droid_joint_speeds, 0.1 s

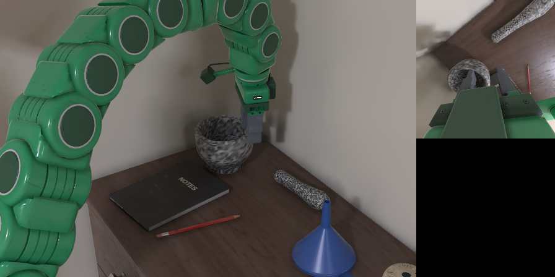R joints -9 11 -8 15 17 27 36, 678 253 121, 3 9 -100, -34 -94 -9, 50. Camera 1 -804 841, 41 76 -51, 87 -50 -4

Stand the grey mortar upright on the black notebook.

[-0.09, -0.01, -0.03, 0.10, 0.06, -0.13, -0.01, 0.47]
